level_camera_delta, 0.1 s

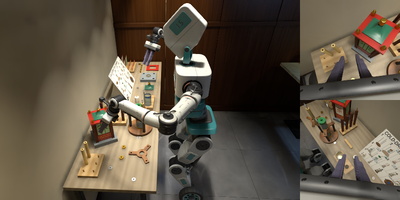R -52 693 1534, -38 87 -33, -66 0 75, 28. L -307 841 950, -46 87 18, 35 -1 94, 38. Base. Camera 1060, -2 56 83, 100 3 0

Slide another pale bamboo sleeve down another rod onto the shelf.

R500500500 L458518477499482501500 B500500500
